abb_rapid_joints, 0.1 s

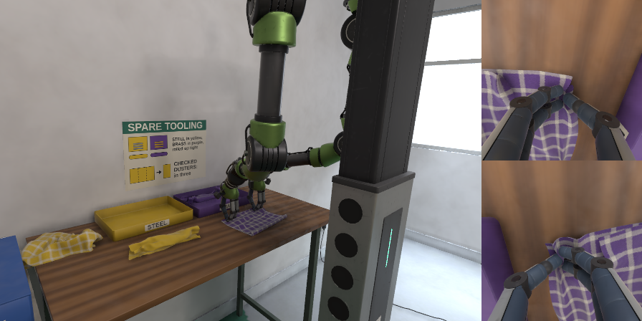R joints -16 -6 82 -16 -37 -156, 456 -129 857, 0 0 -100, -100 -3 0, 0, tips 0 -8 145, 12 4 146, -12 6 146. L joints -32 -3 79 -31 -45 -129, 439 47 858, 0 0 -100, 100 5 0, 0, tips 0 11 147, 12 -6 147, -12 -4 147. Torso joints 839. Base. Camera -430 777 1344, 73 -66 -21, -66 -75 4
T_ROB_R: MoveAbsJ [-16.4,-6.4,81.6,-15.7,-37.1,-156.2], vmax, fine, tool0;
T_ROB_R: g_MoveTo 0.0;
T_ROB_R: Set_thumb [0.0,-7.6,144.7];
T_ROB_R: Set_index [11.5,4.0,146.1];
T_ROB_R: Set_middle [-11.5,5.5,146.4];
T_ROB_L: MoveAbsJ [-31.6,-3.4,78.8,-31.0,-45.0,-129.1], vmax, fine, tool0;
T_ROB_L: g_MoveTo 0.0;
T_ROB_L: Set_thumb [0.0,10.6,146.7];
T_ROB_L: Set_index [11.5,-6.3,147.5];
T_ROB_L: Set_middle [-11.5,-4.4,147.4];
Set_torso [839.1];
Set_base [0.0,0.0,0.0];

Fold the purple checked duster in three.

T_ROB_R: MoveAbsJ [-16.5,-7.4,83.9,-15.3,-38.3,-156.6], vmax, fine, tool0;
T_ROB_R: Set_thumb [0.0,17.3,130.6];
T_ROB_R: Set_index [11.5,-14.8,135.7];
T_ROB_R: Set_middle [-11.5,-14.7,135.8];
T_ROB_L: MoveAbsJ [-31.9,-4.3,80.7,-30.7,-46.2,-129.5], vmax, fine, tool0;
T_ROB_L: Set_thumb [0.0,-18.9,130.0];
T_ROB_L: Set_index [11.5,16.0,135.7];
T_ROB_L: Set_middle [-11.5,17.3,135.6];
Set_base [0.0,-0.1,0.0];
